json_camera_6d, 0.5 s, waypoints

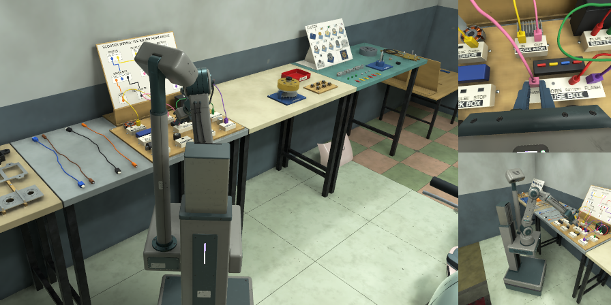R -233 -144 2012, -46 40 80, 75 -31 59, 17. Base. Camera 1808, 4 -86 -50
{"arm": {"position": [-0.233, -0.144, 2.012], "rotation": [-0.480, -0.863, 0.155, 0.748, -0.311, 0.586], "gripper": 0.017}, "base": [0.000, 0.000, 0.000]}

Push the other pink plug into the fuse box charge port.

{"arm": {"position": [-0.234, -0.137, 2.016], "rotation": [-0.481, -0.862, 0.156, 0.747, -0.311, 0.587], "gripper": 0.000}, "base": [0.000, 0.000, 0.000]}
